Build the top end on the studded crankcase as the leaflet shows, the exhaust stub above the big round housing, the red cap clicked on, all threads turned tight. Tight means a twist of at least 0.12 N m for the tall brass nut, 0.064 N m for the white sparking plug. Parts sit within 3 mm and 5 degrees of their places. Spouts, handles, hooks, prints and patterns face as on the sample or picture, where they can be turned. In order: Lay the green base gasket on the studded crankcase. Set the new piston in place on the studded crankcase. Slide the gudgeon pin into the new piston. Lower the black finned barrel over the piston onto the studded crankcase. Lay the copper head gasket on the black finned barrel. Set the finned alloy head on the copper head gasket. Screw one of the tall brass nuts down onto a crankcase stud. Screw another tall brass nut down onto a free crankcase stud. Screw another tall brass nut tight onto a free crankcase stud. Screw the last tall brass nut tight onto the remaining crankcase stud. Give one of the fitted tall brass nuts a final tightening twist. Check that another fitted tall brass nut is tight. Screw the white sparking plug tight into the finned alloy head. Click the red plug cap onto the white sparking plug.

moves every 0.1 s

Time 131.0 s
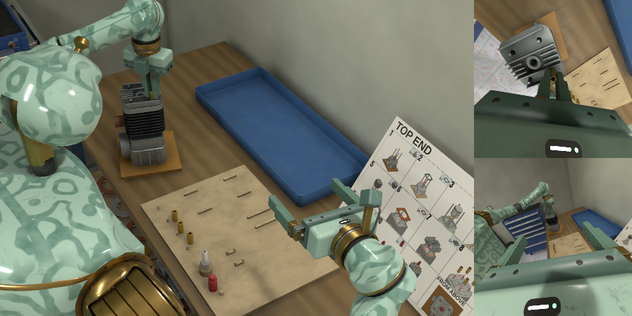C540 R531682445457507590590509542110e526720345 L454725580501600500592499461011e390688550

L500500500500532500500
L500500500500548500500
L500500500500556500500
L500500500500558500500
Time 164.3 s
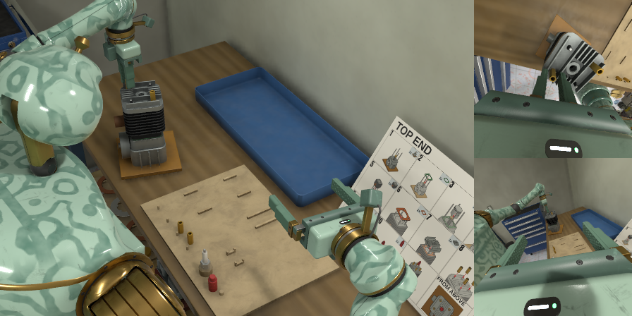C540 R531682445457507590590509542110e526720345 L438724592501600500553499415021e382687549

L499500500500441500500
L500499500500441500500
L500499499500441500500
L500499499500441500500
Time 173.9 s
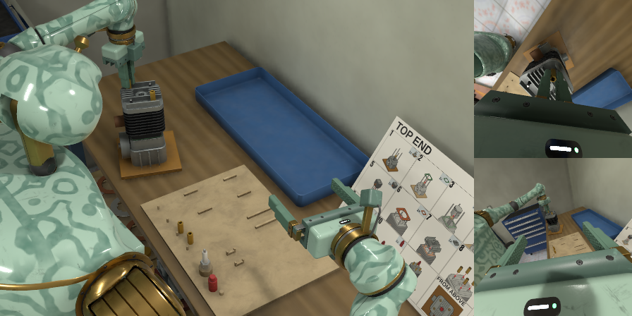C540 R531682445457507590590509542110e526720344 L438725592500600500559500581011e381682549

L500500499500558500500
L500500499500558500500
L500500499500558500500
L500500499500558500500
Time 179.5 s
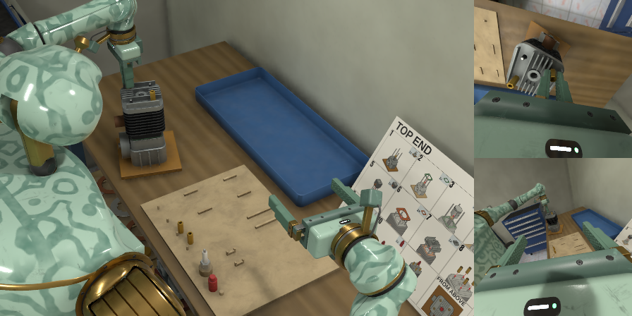C540 R531682445457507590590509542110e526720345 L438725592500600500453500588012e380679549

L500500499500559499500
L501500499500559499500
L501500499500559500500
L500500499500559499500
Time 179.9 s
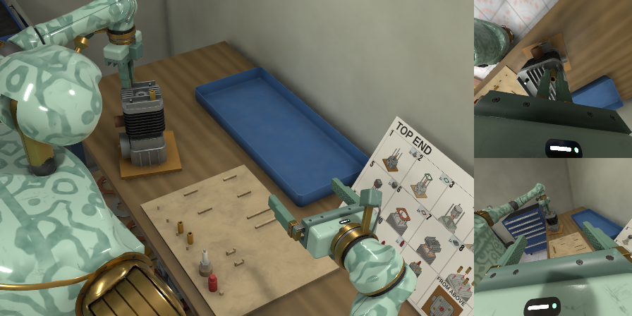C540 R531682445457507590590509542110e526720344 L438725592500600500546500589012e381681549

L500500499500559499500
L500501498500560500500
L500501498500559500500
L500501499500559500500
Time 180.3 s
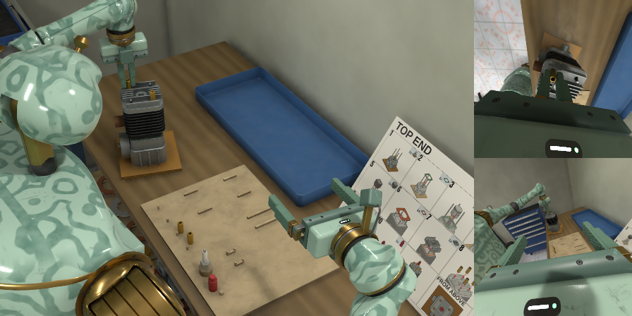C540 R531682445457507590590509542110e526720344 L438725592501600501598499521012e381684549

L500501499500559500500
L500501499500559500500e501503500
L500501499500559500500
L500501499500560500500
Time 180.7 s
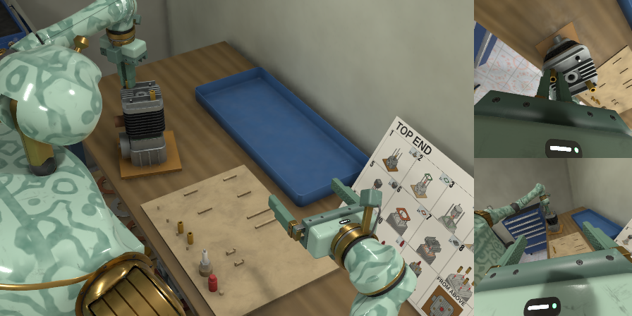C540 R531682445457507590590509542110e526720344 L438725592501600500579500439012e381686549

L500501499500559500500
L500501499500544500500
L500501499500520500500
hold
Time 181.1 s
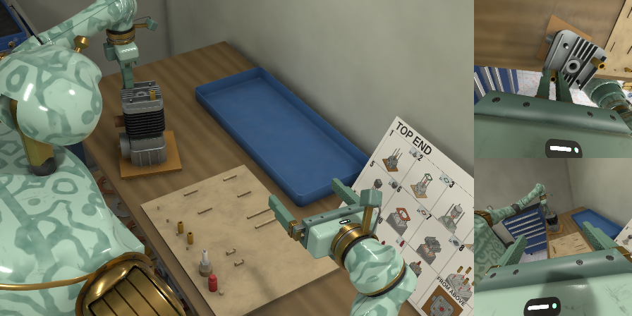C540 R531682445457507590590509542110e526720344 L438725592501600500539500408012e382688549

L500501499500501500500
hold
L500500500
hold
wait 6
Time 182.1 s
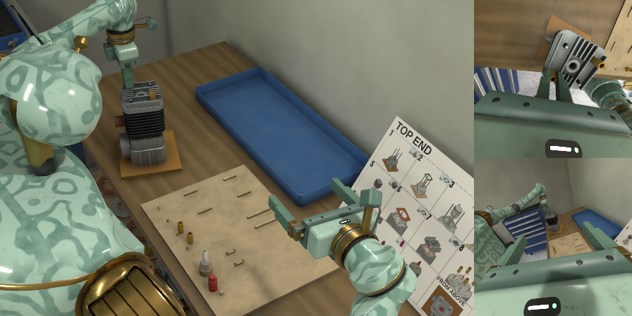C540 R531682445457507590590509542110e526720344 L438725592501600500539500408012e382688549

hold
L500500500500500500510
hold
hold
hold
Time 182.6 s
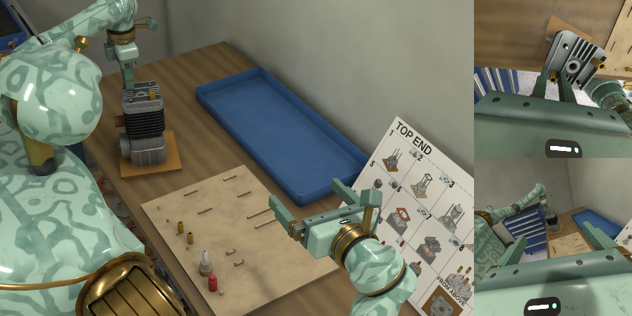C540 R531682445457507590590509542110e526720344 L438725592501600500539500408022e382688549

L499499499500493500500
L500500499500471500500
L500500499500451500500
L499500499500443500500
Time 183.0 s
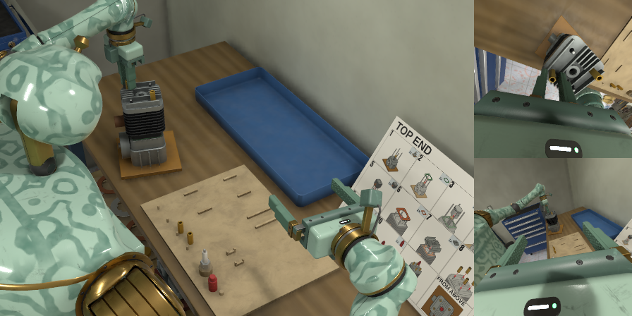C540 R531682445457507590590509542110e526720344 L438725592501600500571500429022e382687549

L499499499500442500500
L500499499500443500500
L500499500500442500500
L500500500500442500500
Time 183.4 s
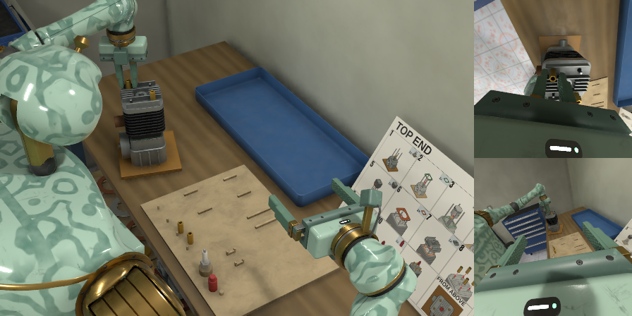C540 R531682445457507590590509542110e526720344 L438725592500600500600500507022e381684549

L500500500500442500500
L500499500500443500500
L500499500500442500500
L500500500500441500500
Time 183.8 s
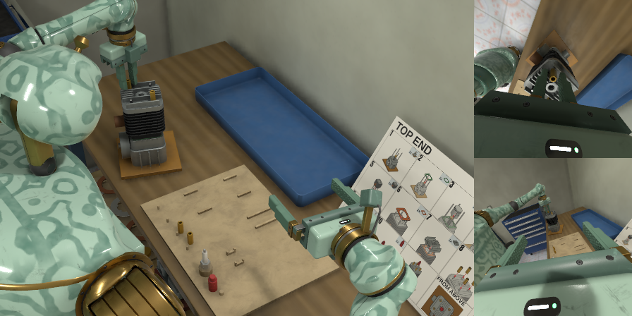C540 R531682445457507590590509542110e526720344 L438725592500600500569500572022e381682549

L500500499500441500500
L499500499500442500500
L499499500500442500500
L500499500500442499500
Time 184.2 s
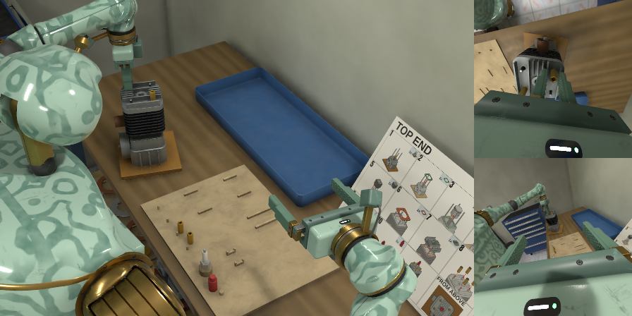C540 R531682445457507590590509542110e526720344 L438725592500600500479500598022e380680549

L500499500500442499500
L500499500500443500500
L499500500499442500500
L500500499499442500500
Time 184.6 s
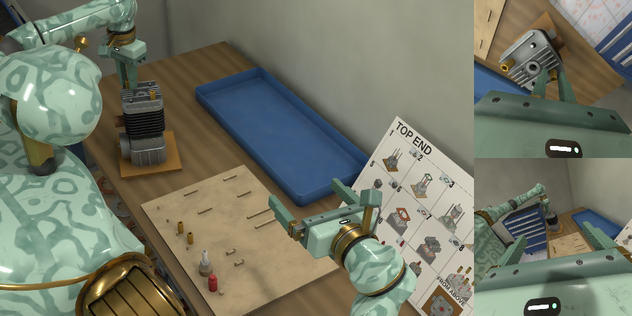C540 R531682445457507590590509542110e526720344 L438725592501600500413501549022e380678549

L499499500500442500500
L500499500500442500500
L499500500500449500478
L500500500500470500500
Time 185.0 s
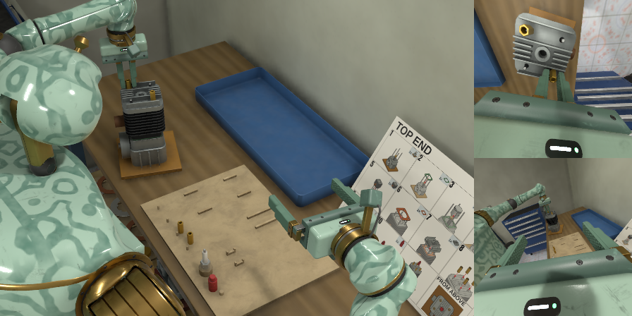C540 R531682445457507590590509542110e526720344 L438725592501600500405500469012e380676549

L500499500500490500500
hold
L500499500500507500500
L500499500500529500500
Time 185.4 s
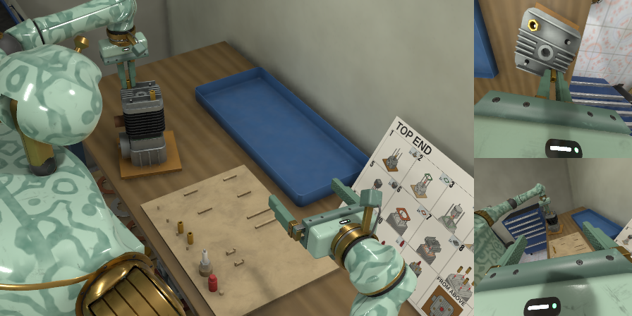C540 R531682445457507590590509542110e526720344 L438725592500600499407500464011e380676549

L500499500500548500500
L500499499500556500500e500501500
L500499499500558499500
L501499499500559499500
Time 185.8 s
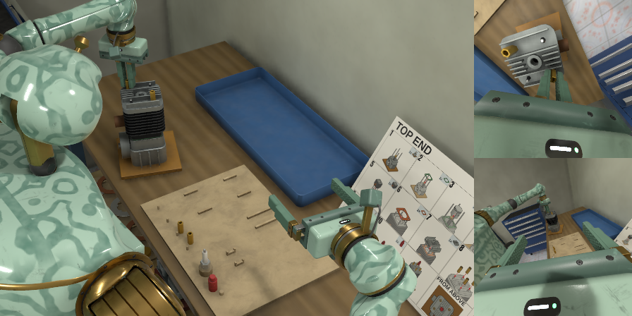C540 R531682445457507590590509542110e526720345 L438725592500600500408500539011e380677549

L501499499500558499500
L501499499500558499500
L501499499500559499500
L501499499500558499500
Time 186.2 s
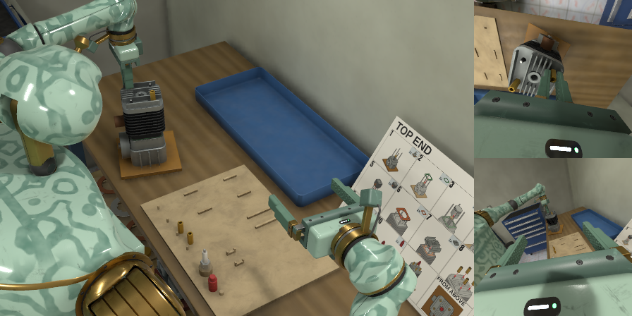C540 R531682445457507590590509542110e526720345 L438725592500600500470500595011e380679549

L501499499500558499500
L501500498500558499500
L501500498500558499500
L501500498500558499500
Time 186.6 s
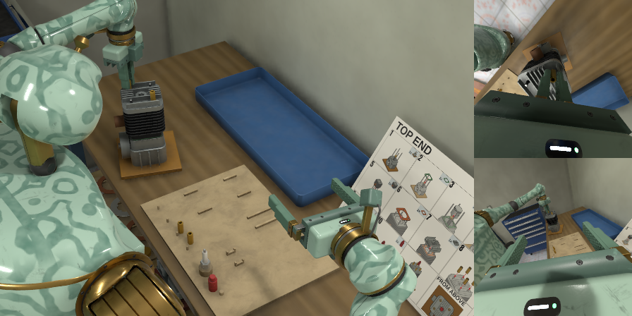C540 R531682445457508590590509542110e526720344 L438725592500600500552500585011e380682549

L501500498500558500500
L501500498499558500500
L500500498499558500500e502504500
L500500498499558500500
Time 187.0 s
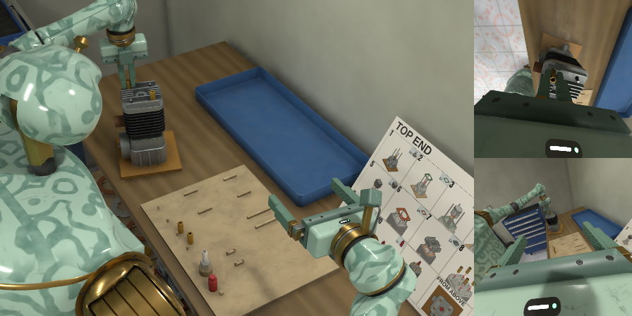C540 R531682445457507590590509542110e526720344 L438725592501600500599499516011e381684549

L500500498499558500500
L500500498499558500500
L500500498500558500500
L500500498500558500500
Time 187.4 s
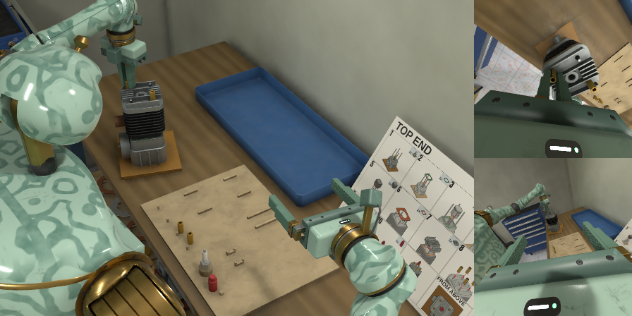C540 R531682445457507590590509542110e526720344 L438725592501600500577500436011e382687549

L500500498500551500500
L500500498500529500500
L500500498500510500500
hold
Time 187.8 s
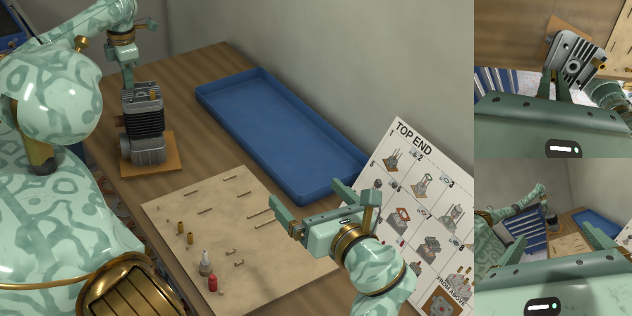C540 R531682445457507590590509542110e526720344 L438725592501600500539500408011e382689549

hold
L500499499
hold
hold
hold
L500499499500500500500
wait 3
L500499499500500500510
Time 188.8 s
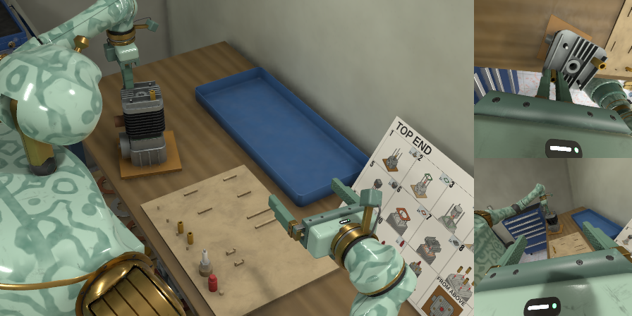C540 R531682445457507590590509542110e526720344 L438725592501600500538500408014e383689549

hold
L499499500500498500500
L499500500499480500500
L499500499499457500500
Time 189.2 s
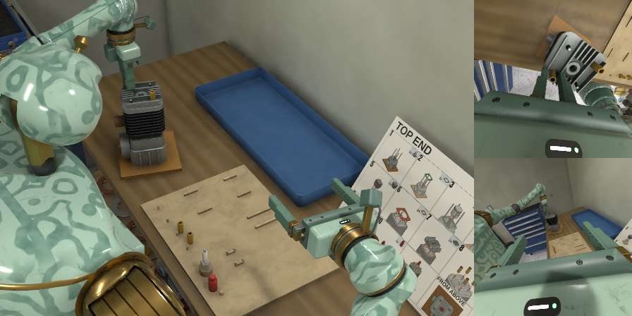C540 R531682445457507590590509542110e526720344 L438725592501600499556499417021e383688549

L499500499500444501500
L499500499500441501500
L499500500500441500500
L500499500500441500500
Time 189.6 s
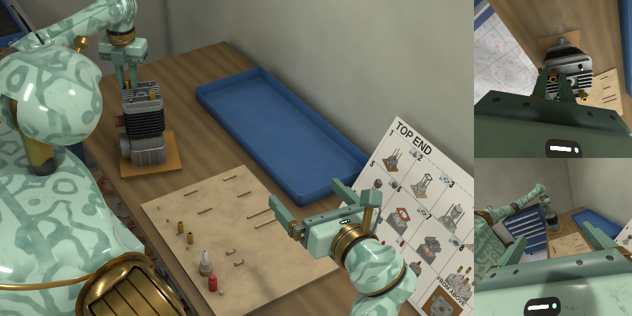C540 R531682445457507590590509542110e526720344 L438726592501600500599499489021e381685549

L500499500500440500500
L500499500500441500500
L500499500500441500500
L500499500500441500500
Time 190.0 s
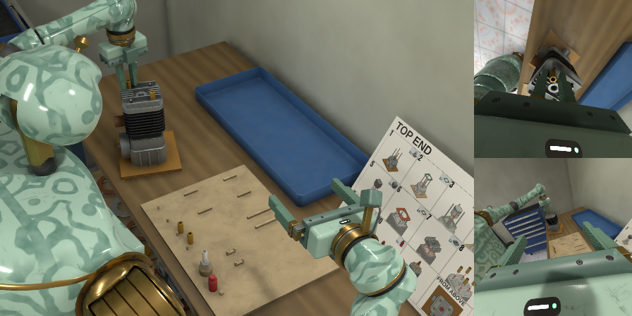C540 R531682445457507590590509542110e526720344 L438725592501600500572499569021e381683549

L500500499500441500500
L500500499500441500500
L500499500500441500500
L499499500500441500500
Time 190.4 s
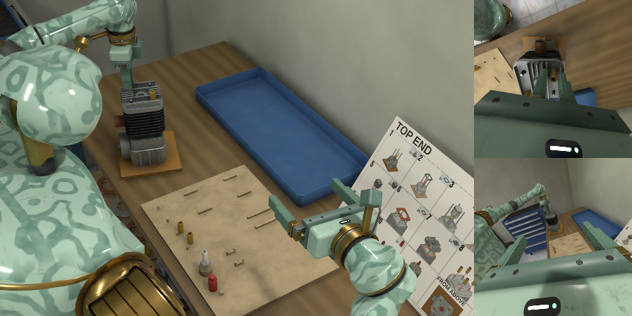C540 R531682445457507590590509542110e526720344 L438726592501600500494500600021e380681549

L499499500500441500500
L499500500499441500500
L500500500499441500500
L500499500500441500500
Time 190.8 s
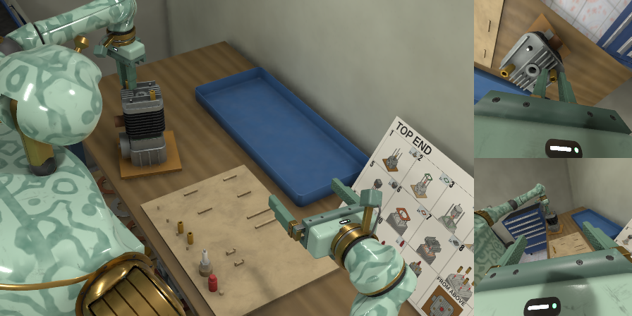C540 R531682445457507590590509542110e526720344 L438726592501600500419501559021e380679549

L500499500500441500500
L499499499500441500500
L499500499500441500500
L500499500500441500500
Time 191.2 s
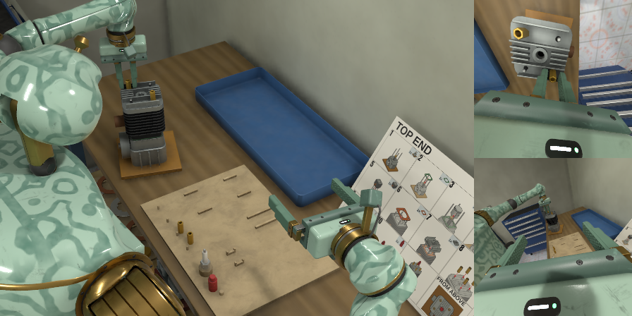C540 R531682445457507590590509542110e526720344 L438726592500600500403500476021e380677549

L500499500500441500500
L500499500500443500478
L499500500500461500500
L499500500500483500500
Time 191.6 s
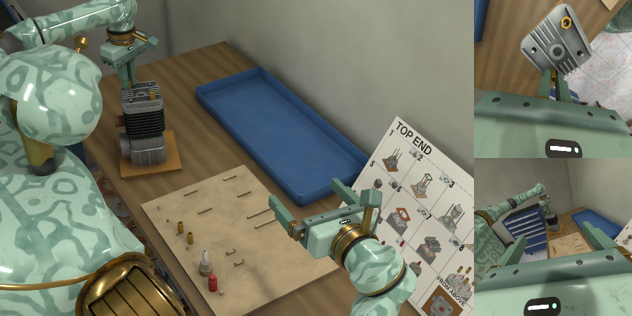C540 R531682445457507590590509542110e526720344 L438726592500600500439500421011e380675549

hold
L499500500500502500500
L500500500500520500500
L500500500500543500500
